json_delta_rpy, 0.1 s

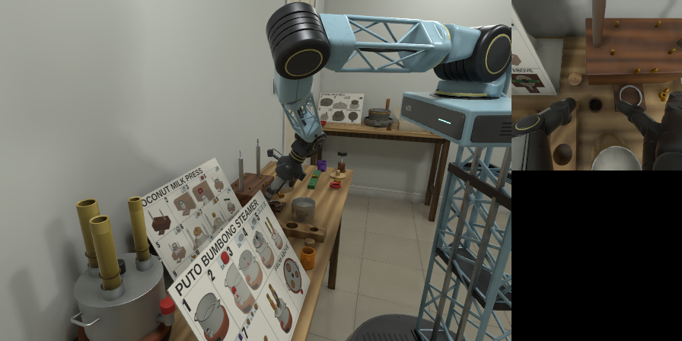R 569 -228 109, 46 -21 -86, -40 -92 1, 71, tips 0 -48 176, 30 122 160, 0 46 178, -30 124 157. Base. Camera 580 897 605, 4 -94 -34, -100 -4 -1

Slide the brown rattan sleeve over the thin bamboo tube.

{"arm": {"position": {"x": 0.0, "y": 0.1, "z": -11.2}, "grip": 0.34, "thumb": {"thumb_x": 0.0, "thumb_y": 3.3, "thumb_z": 0.0}, "middle": {"middle_x": 0.0, "middle_y": -3.5, "middle_z": 0.0}}}
